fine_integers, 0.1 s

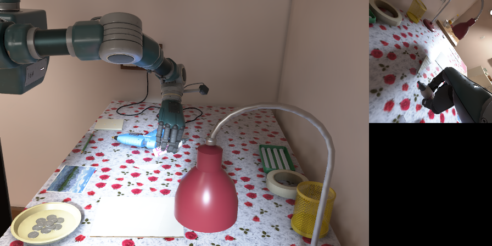R 513 -9 790, -14 -5 -99, 25 -97 2, 19, tips 15 21 125, 22 54 127, 4 58 124, -13 54 123, -27 52 109. Camera 587 -990 1249, -4 93 -36, 100 6 4
51310,-917,79038,30739,3811,-2262,1931,1548,2135,12494,2175,5365,12652,424,5767,12364,-1267,5390,12283,-2721,5231,10928

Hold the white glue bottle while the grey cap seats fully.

51681,-901,77869,30078,4035,-5467,470,1655,4732,11792,2073,4535,12318,429,5619,12297,-1192,4912,12142,-2713,5228,10929
